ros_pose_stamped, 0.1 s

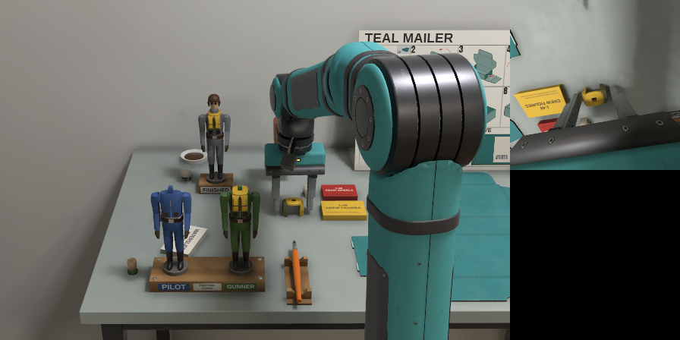R 568 -295 23, 0 0 -100, 62 79 0, 54. Base. Camera -282 534 718, 67 -58 -46, -65 -76 0
pose: {position: {x: 0.5684, y: -0.2952, z: 0.0229}, orientation: {x: 0.326, y: 0.945, z: 0.002, w: 0.001}}
gripper: {position: 0.0541}
base: {forward: 0.0000, left: 0.0000, turn_left: 0.000}

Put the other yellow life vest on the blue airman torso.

pose: {position: {x: 0.5688, y: -0.2946, z: 0.0235}, orientation: {x: 0.326, y: 0.945, z: 0.001, w: 0.001}}
gripper: {position: 0.0141}
base: {forward: -0.0001, left: 0.0000, turn_left: 0.000}
